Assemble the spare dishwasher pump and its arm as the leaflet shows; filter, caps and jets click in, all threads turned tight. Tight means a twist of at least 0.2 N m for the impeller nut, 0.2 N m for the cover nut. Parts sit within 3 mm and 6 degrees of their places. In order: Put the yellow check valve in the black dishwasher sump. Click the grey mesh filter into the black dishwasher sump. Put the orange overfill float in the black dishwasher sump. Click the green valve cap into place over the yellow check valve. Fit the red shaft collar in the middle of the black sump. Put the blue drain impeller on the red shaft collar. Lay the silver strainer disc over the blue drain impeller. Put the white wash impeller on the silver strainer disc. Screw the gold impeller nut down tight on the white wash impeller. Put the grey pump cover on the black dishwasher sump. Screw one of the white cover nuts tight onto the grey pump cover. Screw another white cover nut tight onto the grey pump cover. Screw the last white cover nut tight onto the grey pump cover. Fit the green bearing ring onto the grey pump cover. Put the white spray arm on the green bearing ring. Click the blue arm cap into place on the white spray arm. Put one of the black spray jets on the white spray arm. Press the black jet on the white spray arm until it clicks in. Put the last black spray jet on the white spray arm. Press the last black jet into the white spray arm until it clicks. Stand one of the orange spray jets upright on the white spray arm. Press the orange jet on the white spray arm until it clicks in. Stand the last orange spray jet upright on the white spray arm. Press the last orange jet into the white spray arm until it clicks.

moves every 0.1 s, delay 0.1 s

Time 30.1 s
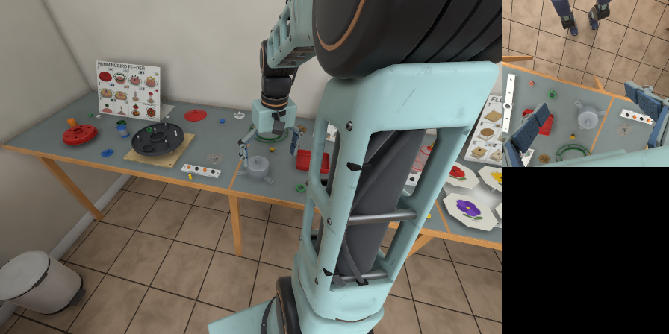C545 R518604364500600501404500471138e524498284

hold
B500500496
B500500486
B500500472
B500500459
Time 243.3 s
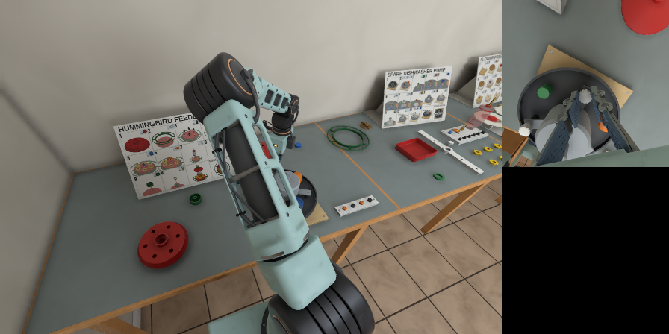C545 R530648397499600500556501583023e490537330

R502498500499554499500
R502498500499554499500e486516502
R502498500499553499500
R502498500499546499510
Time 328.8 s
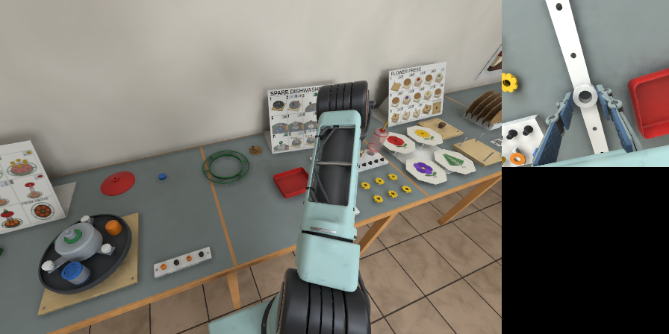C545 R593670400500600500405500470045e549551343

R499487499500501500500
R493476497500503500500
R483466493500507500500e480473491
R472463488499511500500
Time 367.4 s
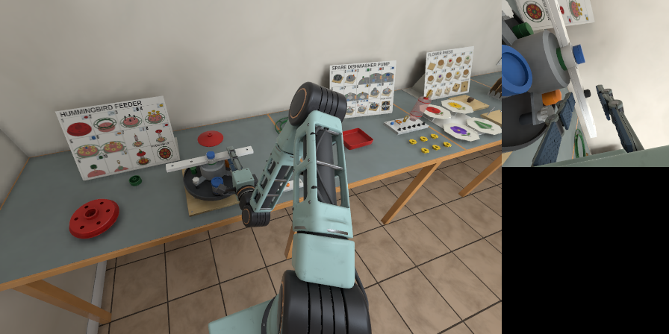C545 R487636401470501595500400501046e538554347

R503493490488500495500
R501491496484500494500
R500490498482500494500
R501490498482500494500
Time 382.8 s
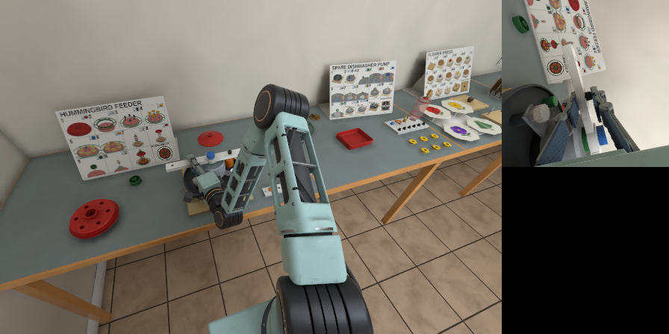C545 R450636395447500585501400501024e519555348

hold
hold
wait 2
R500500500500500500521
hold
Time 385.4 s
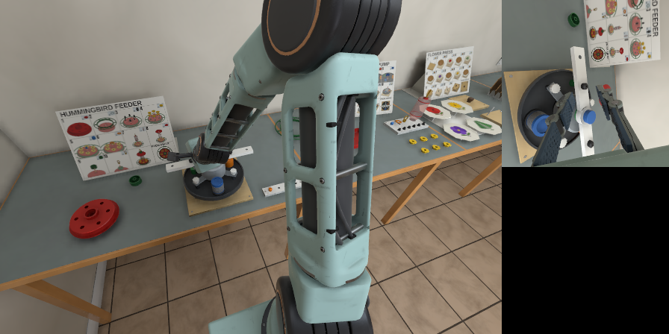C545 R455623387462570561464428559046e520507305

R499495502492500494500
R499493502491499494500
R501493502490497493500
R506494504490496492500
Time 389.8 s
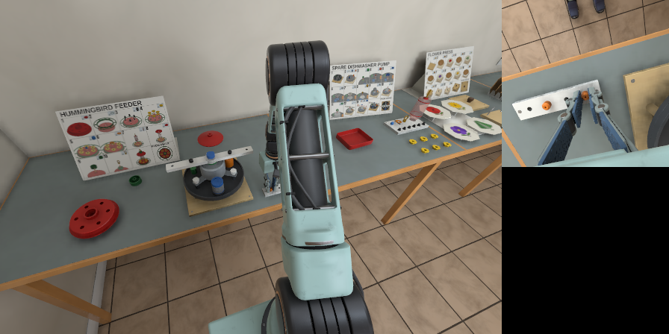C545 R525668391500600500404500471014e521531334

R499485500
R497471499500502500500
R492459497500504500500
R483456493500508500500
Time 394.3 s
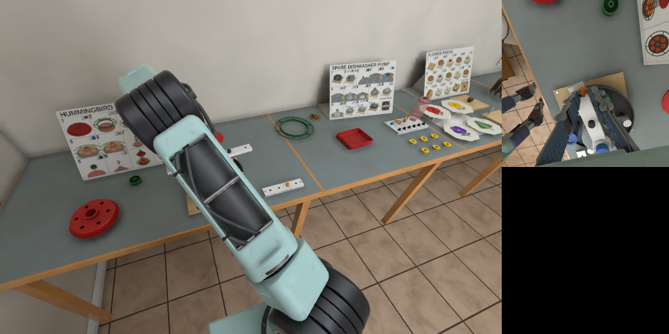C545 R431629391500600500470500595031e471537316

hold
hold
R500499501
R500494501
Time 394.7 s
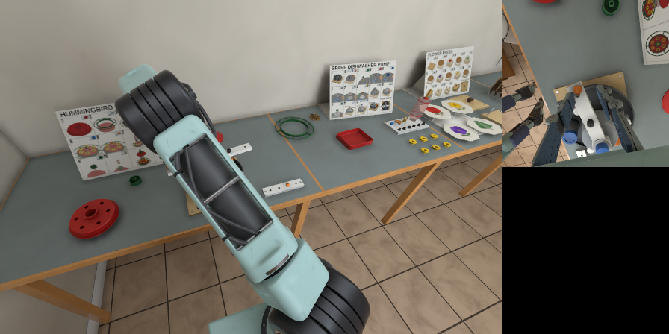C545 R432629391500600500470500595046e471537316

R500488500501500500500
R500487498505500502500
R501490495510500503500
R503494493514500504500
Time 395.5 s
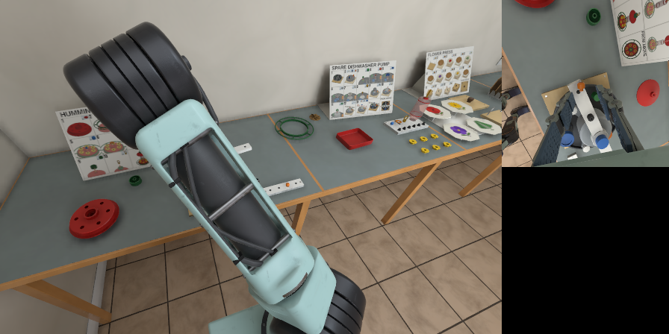C545 R433624387490595529472469591046e476520299

R502503493518500505500
R502503493518500506500
R503504493517500506500
R502504495517500505500
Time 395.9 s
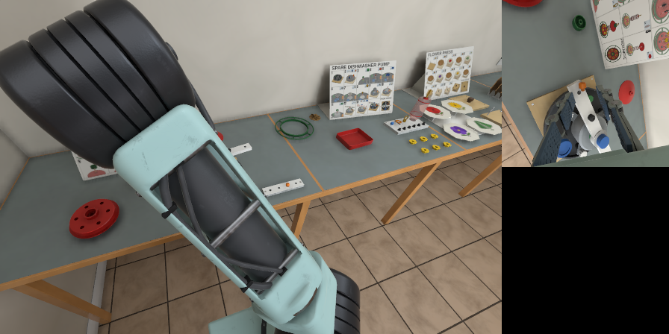C545 R434625384482583553475444579046e477514286

R502505495517500505500
R501506495518500506500
R502506496518501506500
R502506496518501506500
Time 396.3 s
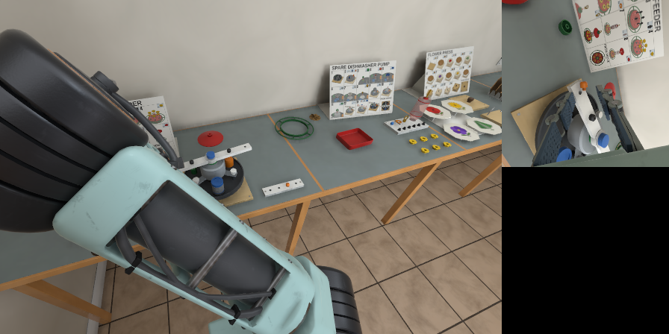C545 R435628382476565572481424562046e469517276

R501506496518500506500
R502507497518500505500e464539480
R501507497518500505500e463545480
R500507498518500506500e466550483
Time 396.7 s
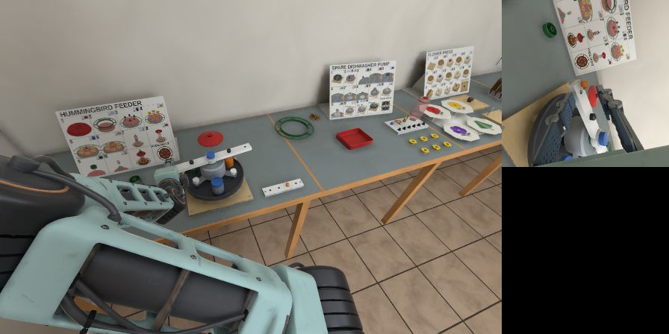C545 R435631380472542586488409540046e455530267

R501508499517500506500e469554486
R501508499517500506500e473557488
R500508498517500506500
R501508498516500505500
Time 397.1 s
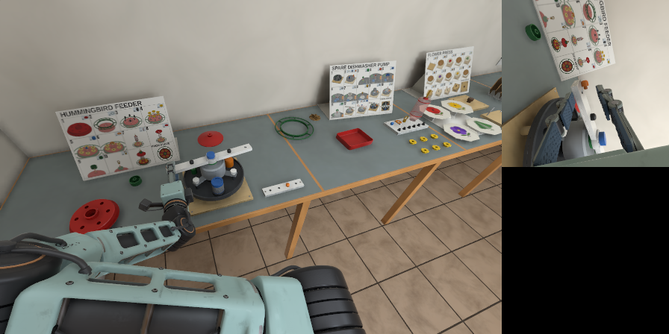C545 R436634379469516594496401515046e442552261

R501506499513501504500
hold
R500501500502500501500
hold
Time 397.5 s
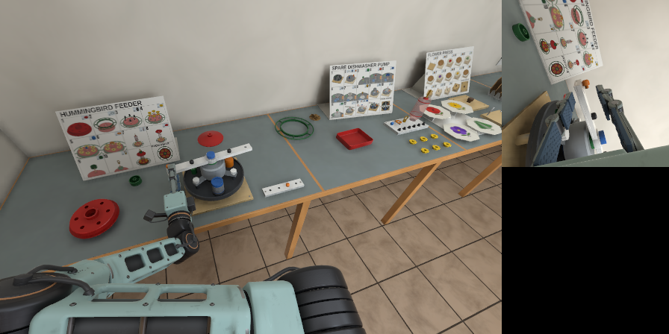C545 R436636379469500595501400500046e437569259

hold
R495502503
R491503506
R490503509
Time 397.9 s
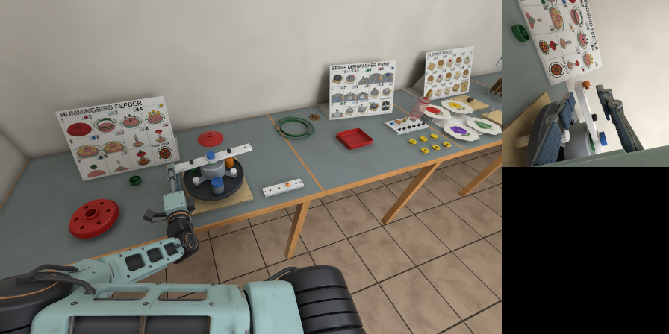C545 R434636380469499595501400500046e437569259

R490502510
R492501512
R494501513e499504507
R495501512
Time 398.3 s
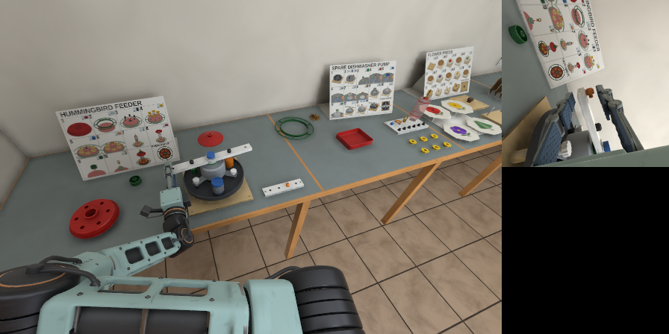C545 R431637385469499595501400500046e437570263

R497500510
R498500507
R499501503499500500460
R499500501500500500460
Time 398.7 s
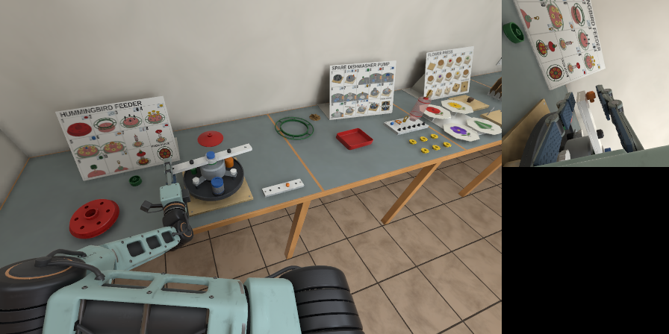C545 R429637388469499595501400500046e436572265

R499500501500500500460
R500500501500500500462
R500500500
hold
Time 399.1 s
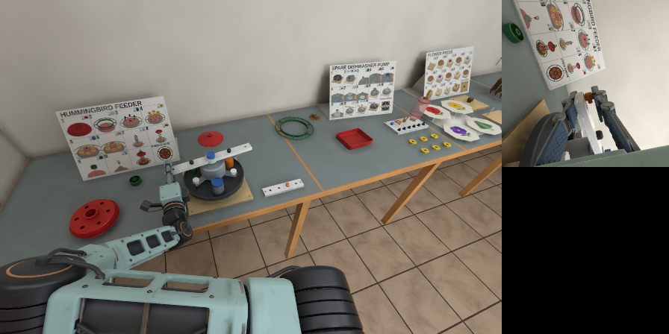C545 R429637389469499595501400500028e436572266

hold
hold
R501501499500500500505
hold
R500500500
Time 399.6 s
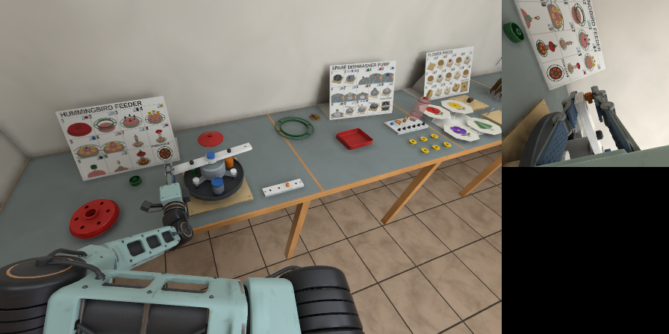C545 R429637388469499595500400499028e436572266

hold
hold
hold
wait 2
R500500500499500500490
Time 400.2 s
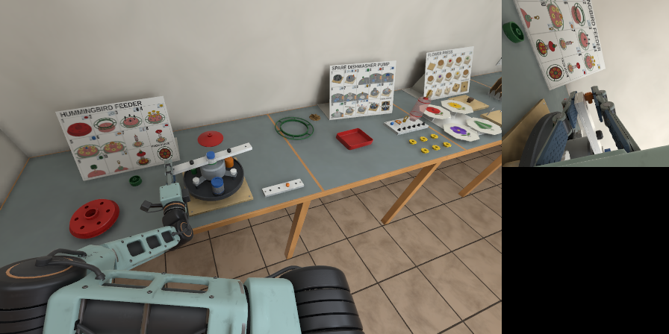C545 R429637389469499595500400499028e436572265

hold
hold
hold
hold
hold
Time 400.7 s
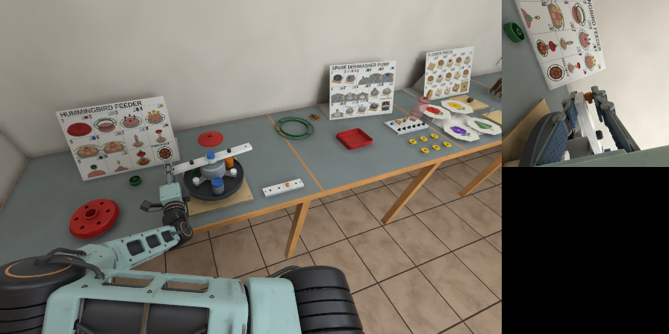C545 R429637389469500595500400500027e437571266

hold
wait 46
R499501500500500501518
hold
hold
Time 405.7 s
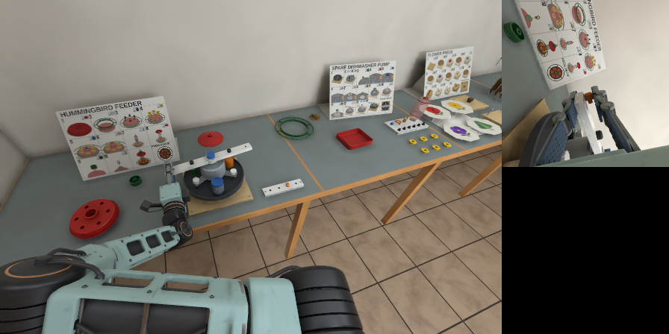C545 R429637388469500595500400500031e436572266

hold
R501499498
R503499493
R505500487
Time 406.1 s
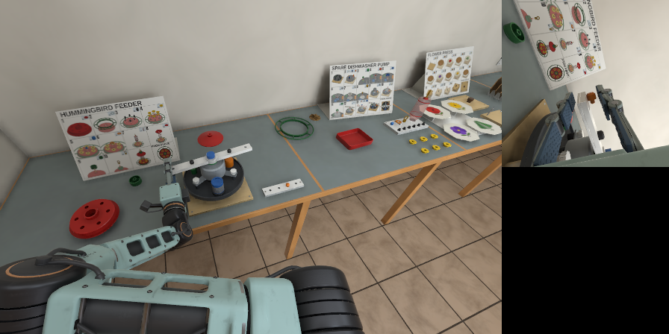C545 R429637388469500595501400500046e437571265

R506500483
R505499483e501499486
R505499486e501500488
R503500490e501500492
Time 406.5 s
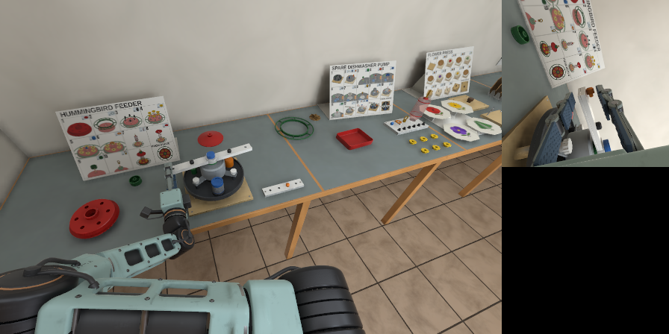C545 R431637382469500595501400500046e437570261

R501500496
hold
hold
hold
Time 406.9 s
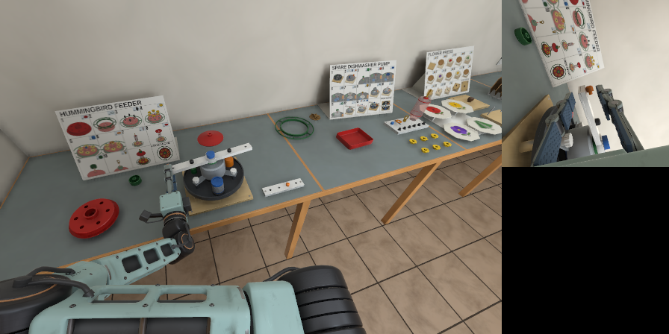C545 R432636379469500595501400500046e437569259

R500497499494500498500
R501494499488500495500
R502491499485500494500
R501491499483500494500
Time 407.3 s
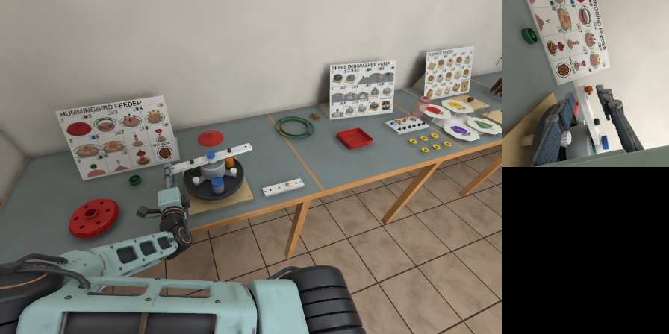C545 R432635379470512595496401512046e439561259

R500491498482500494500e526442508
R501490499482500494500e529447509
R500490500482500494500
R500489501482500494500
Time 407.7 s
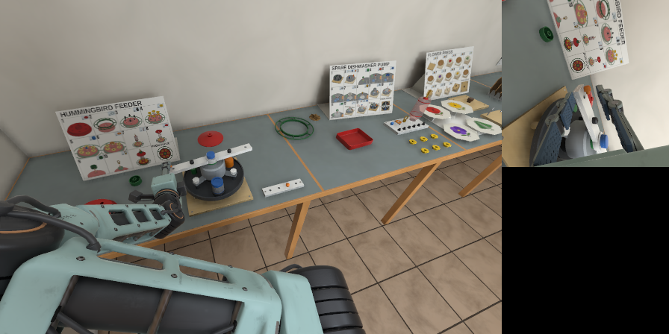C545 R433631378472539588488408537046e450537262

R499489501482500494500
R499489502482500494500
R499489503482500494500
R499488503482500494500
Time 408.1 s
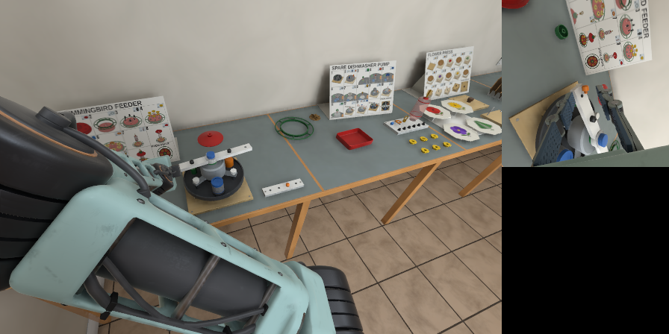C545 R432626379476563574481422560046e464520268

R498488503482500494500
R498488505483499494500
R498490505485499495500
R499492503488500496500
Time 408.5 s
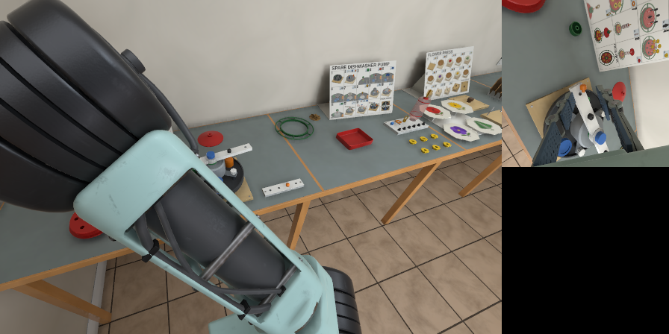C545 R432621381482581555474442577046e474513277

R499496501493500498500
hold
R500501499499500500500
R500500499
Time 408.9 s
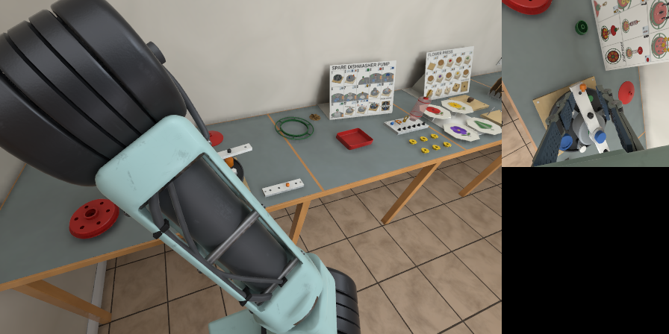C545 R432619382484586548473450582046e476513281

hold
B501500500
B509502500
B522506500
B536511500
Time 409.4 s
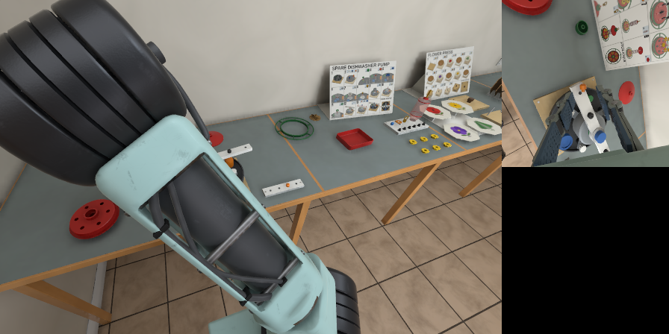C545 R431619382484586548473450582046e476513282

B547514500
B553516501
B551515501
B545514501
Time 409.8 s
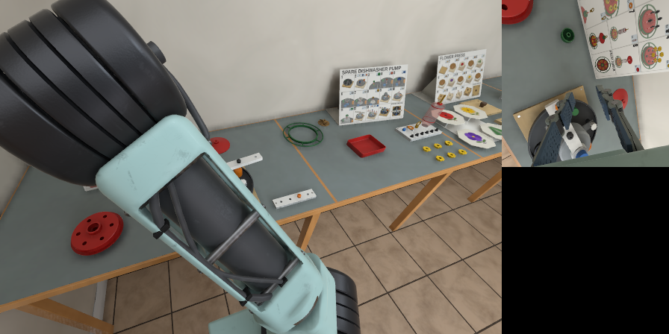C545 R432619381484587548473450582046e476513281

B534510500
B521506500
hold
hold
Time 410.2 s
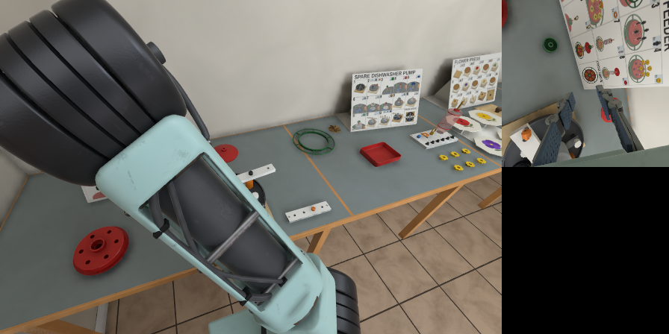C545 R432620381485587547473450583046e477513281

hold
hold
hold
hold
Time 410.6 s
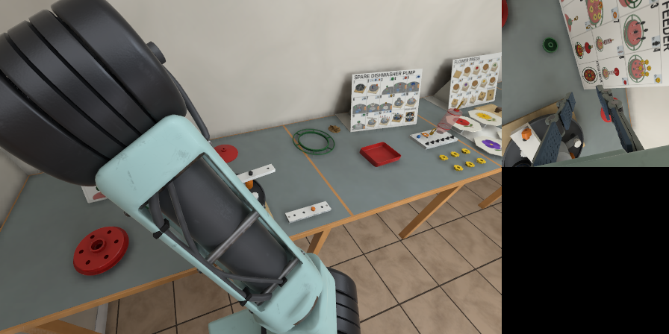C545 R432619381485587547473450582046e476513281

R503500499498494501500
R505501498496487502500
R508499498495484503500
R507498496495482503500
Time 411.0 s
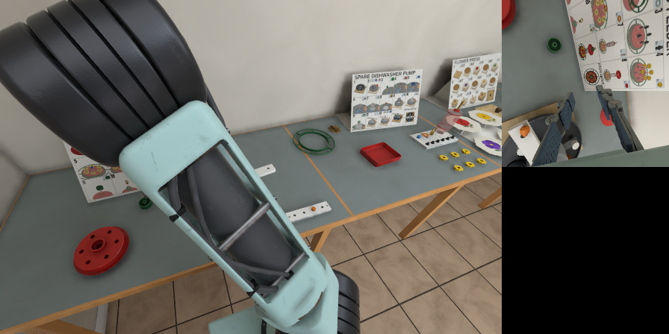C545 R433620381479588544466452581046e482511285

R507499495494481503500
R507499496494482503500
R506498496494482503500
R506499495493481502497
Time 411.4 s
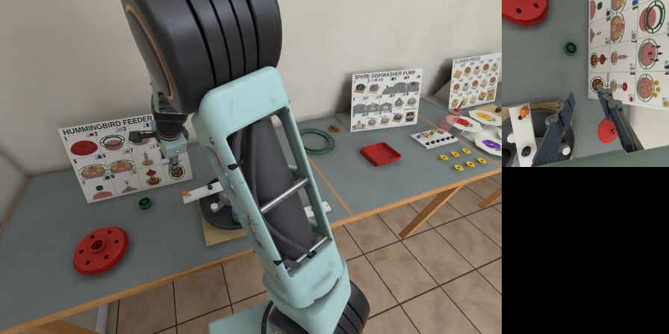C545 R436619379466589530447456573046e495508295

R506499496493481501500
R506499497494481501500
R506499496494481501500
R506500495494481500500
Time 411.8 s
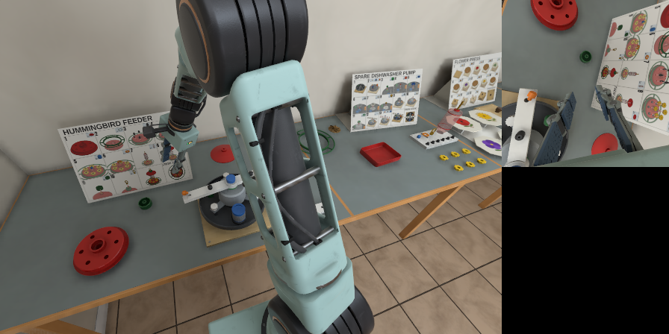C545 R439618377459590511429461559043e501509303

R505500495494481499500
R505500495494482499500
R505500496494482499500
R505500496494481498497
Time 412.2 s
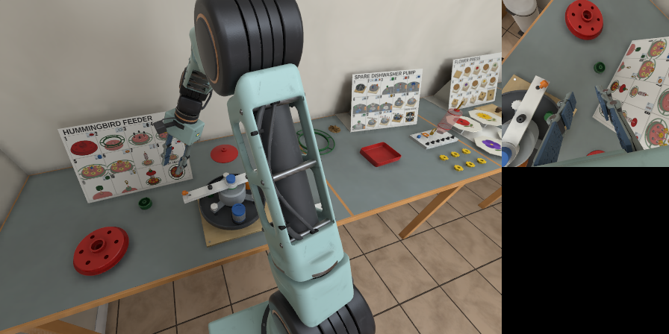C545 R441618375459591491415466539043e502514311

R504500495494481498497
R504499495495482498500
R505499495495481497500
R504500495495481497500
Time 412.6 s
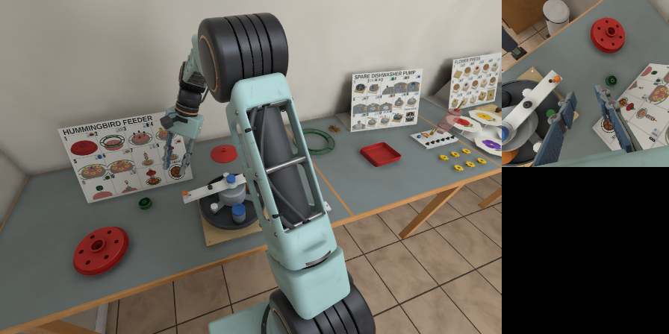C545 R443618373467590473406471516040e500520319

R503500495495481497500
R503499495496481496500
R502500495496481496500
R502500494496481496497
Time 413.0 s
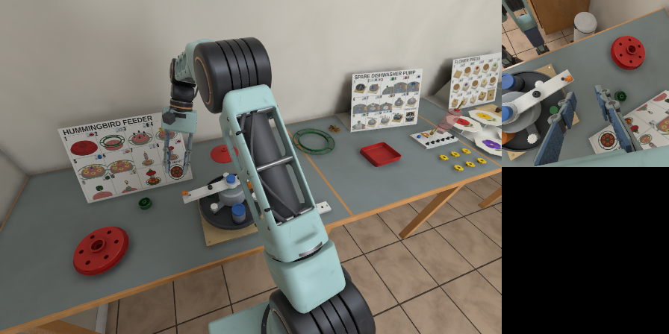C545 R445617371482589459403476490040e495529326

R502500494496481495497
R502499494497481495500
R501500495497481495500
R501500494497480495500
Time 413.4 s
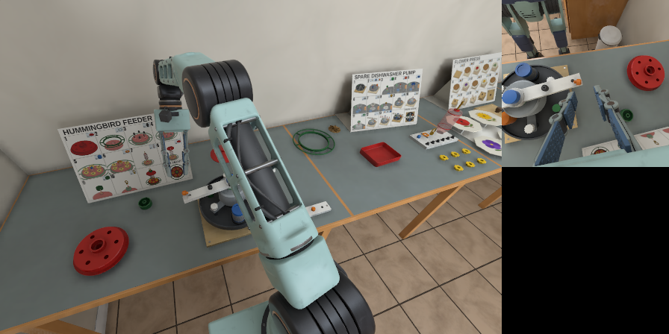C545 R446617368501587451409481463037e489537329

R500500494498480495500
R499499494498481495500
R499499494498481494500
R499500495499480494497
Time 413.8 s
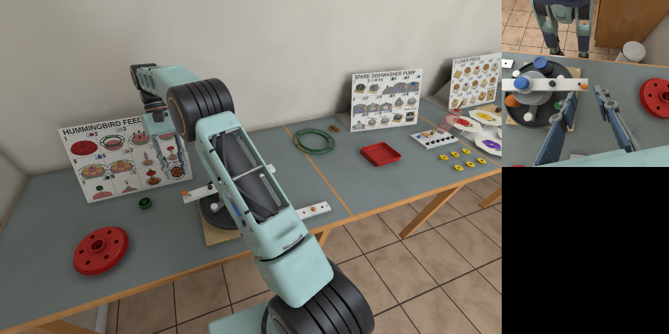C545 R446617366522585452422486439037e481545330

R498500495500480494497
R497499494500481495500
R497499493500480494500
R497499494500480494500
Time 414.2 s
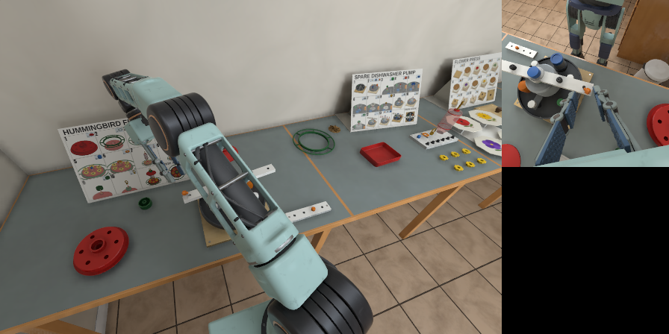C545 R445616364543581461443491418034e473549326

R495500494500480494500
R495500494501480495500
R495501493501480495500
R495501493502480495497
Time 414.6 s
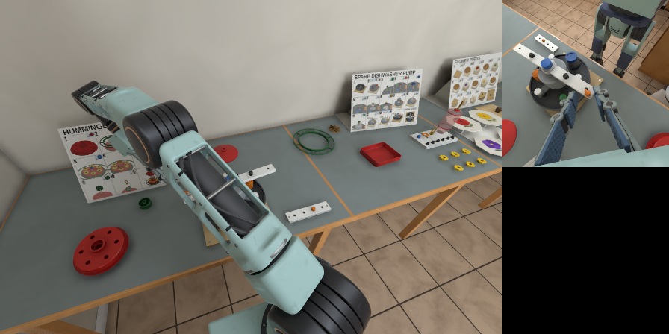C545 R443616361559577477470495405034e466549319

R494504494502479495500
R495507495502480495500
R496511496502485496500
R497513497502490498500
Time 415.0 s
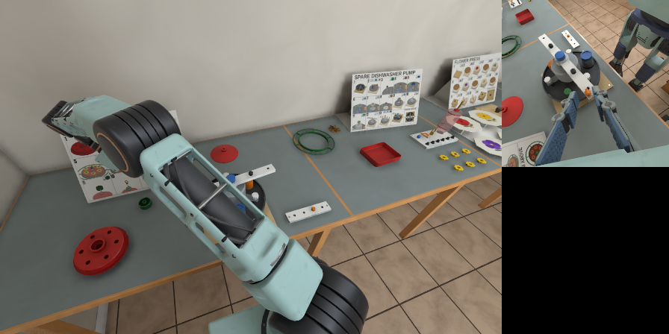C545 R441618358569572498499498400031e461545311

R499509499
R500503500
R500501500
hold
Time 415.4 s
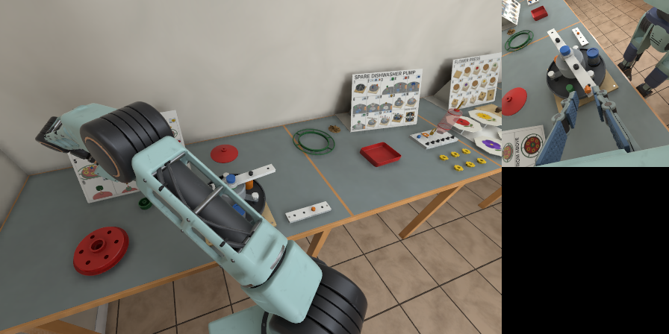C545 R440622358571571506508500400031e460544309

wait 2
R500500499
hold
R500500499
hold
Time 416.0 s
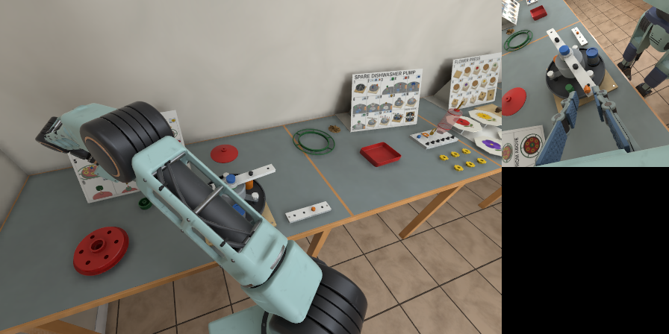C545 R440622357570571506508500400031e460544309

hold
R505507500
R509513500
R512514500
